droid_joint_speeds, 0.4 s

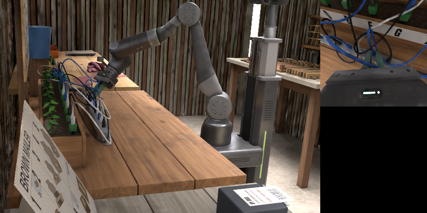R joints 22 29 83 48 46 -75, 616 -147 880, 65 31 -70, 43 -90 -1, 12. Torso joints 277. Base. Camera 843 1543 1275, -30 -92 -25, -95 30 5

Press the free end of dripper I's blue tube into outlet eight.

[0.00, 0.06, 0.03, 0.04, -0.06, -0.08, 1.00, 0.000, 0.000, 0.000, 0.000]
